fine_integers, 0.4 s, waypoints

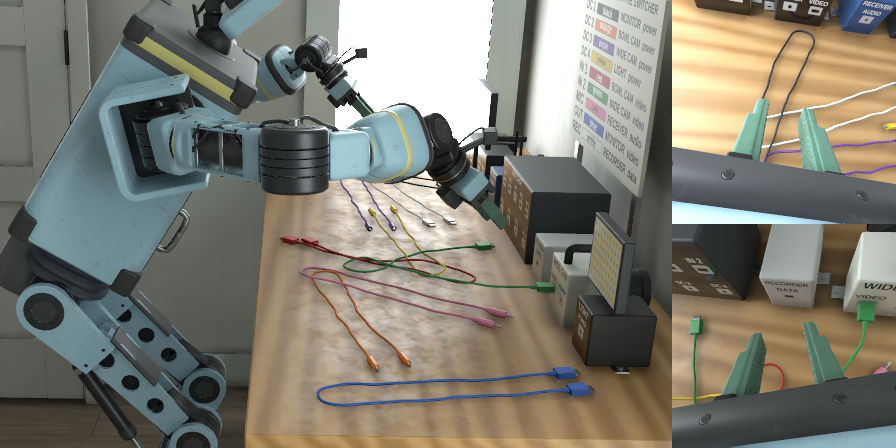R 631 -246 134, 66 23 -72, 33 -94 0, 38. L 480 415 146, 70 -13 -70, -16 -99 2, 30. Base. Camera 249 -1867 679, 6 94 -33, 100 -5 4
63068,-24589,13372,-27592,-4694,-11210,3776,48007,41526,14647,28133,-2212,11835,2988,0,0,0

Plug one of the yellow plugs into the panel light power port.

59102,-12748,13765,-24603,-10132,-10081,3776,48013,41525,14687,28131,-2214,11840,2988,7,-2,2
